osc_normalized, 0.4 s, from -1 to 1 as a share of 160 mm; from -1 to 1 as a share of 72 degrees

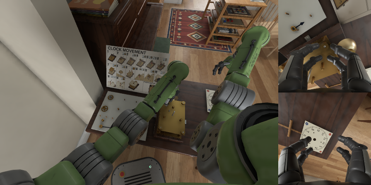R 461 -594 204, 0 0 -100, 100 0 0, 69, tips 18 -43 146, 18 43 147, -18 43 147, -18 -43 147. L 433 -261 114, 0 0 -100, 55 -83 0, 27, tips 19 21 147, 18 -22 147, -18 -13 144, -18 15 144. Base. Camera 103 -19 744, 55 -12 -82, -21 -98 0

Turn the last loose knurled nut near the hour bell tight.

[0.000, 0.000, 0.000, 0.000, 0.000, 0.000, -0.10, 0.000, 0.000, 0.000, 0.000, 0.000, 0.000, 0.000, 0.000, 0.000, 0.000, 0.000, 0.000, 0.086, -0.040, -0.005, 0.000, -0.002, 0.698, 0.56, 0.000, 0.000, 0.000, 0.000, 0.000, 0.000, 0.000, -0.018, 0.001, 0.000, 0.018, 0.006, 0.000, 0.000, 0.000]
